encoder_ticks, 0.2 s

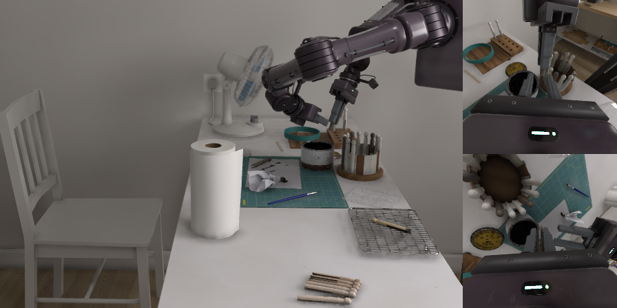R joints 97 28 -115 115 -41 -7 -9, 406 38 174, 11 44 -89, -5 90 44, 13. L joints 67 56 -90 95 -45 42 29, 427 90 178, -23 -84 -48, -97 26 0, 26. Torso joints 761. Base. Camera -503 1811 687, 57 -76 -31, -80 -60 0
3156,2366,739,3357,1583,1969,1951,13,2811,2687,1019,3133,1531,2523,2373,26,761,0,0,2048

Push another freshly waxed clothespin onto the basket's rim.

3185,2283,749,3371,1496,1975,1987,0,2827,2702,1018,3126,1510,2547,2359,26,761,0,0,2048
